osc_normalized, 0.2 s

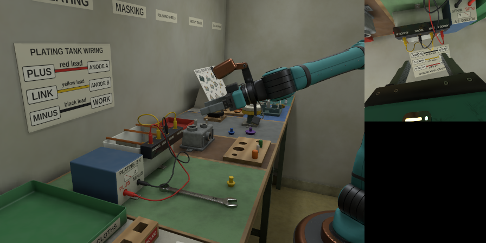R 581 448 224, 90 23 -36, -25 97 -1, 80. Camera 263 1226 415, 44 -85 -27, -89 -46 0

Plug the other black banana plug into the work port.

done
